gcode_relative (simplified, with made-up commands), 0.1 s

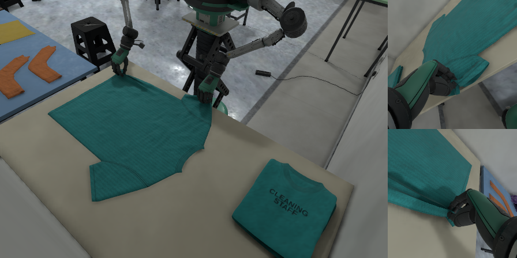R 489 -188 29, 0 -2 -100, 100 7 0, 2, tips 17 42 122, 22 59 125, 3 59 124, -12 54 122, -28 56 109. L 341 278 32, 0 -1 -100, -100 -6 0, 0, tips 16 -47 122, 21 -59 126, 3 -53 124, -12 -50 122, -27 -52 110. Base. Camera 1087 829 852, -51 -41 -75, -66 75 5

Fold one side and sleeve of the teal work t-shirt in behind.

T1 G91 G1 X-6.0 Y0.1 Z0.1 A0.0 B0.0 C0.0 S0.0
T2 G91 G1 X-5.9 Y-0.8 Z0.0
